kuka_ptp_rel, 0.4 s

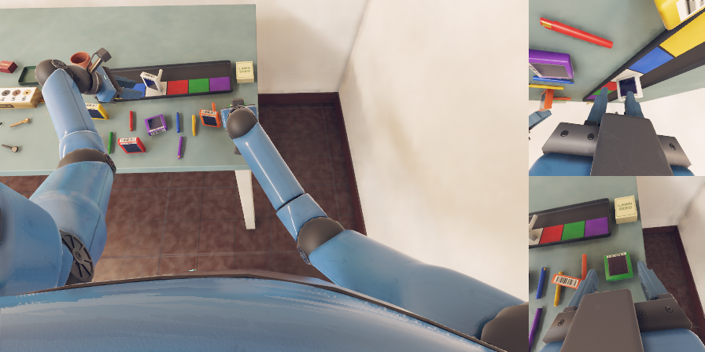R joints -40 29 70 -21 -53 28, 646 173 58, 73 24 -64, 31 -95 0, 73. L joints 40 43 52 41 -82 86, 665 509 77, 57 -38 -73, 72 65 23, 32. Torso joints 628. Camera 93 9 733, 45 7 -89, 15 -99 0

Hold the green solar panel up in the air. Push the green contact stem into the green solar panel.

L: PTP_REL {A1 1.08, A2 2.46, A3 -3.42, A4 -2.90, A5 -6.26, A6 -16.41}
